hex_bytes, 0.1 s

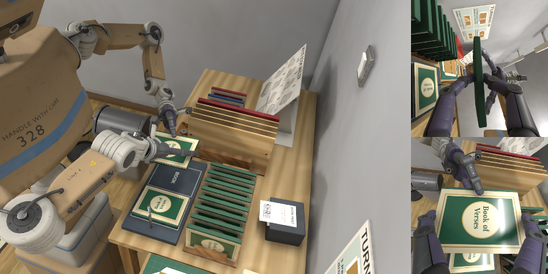R -69 695 662, 32 66 67, 94 -12 -33, 126, tips 0 -85 139, 0 85 140. L -56 694 711, 24 -10 -97, -11 -99 7, 6, tips 0 11 144, 0 -12 146. Base. Camera 914, 4 69 72, 100 -6 0

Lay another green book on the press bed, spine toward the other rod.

80080080080080080000080080080080080080080080080080F802802FFF80089C85B8006FB8BF800800800
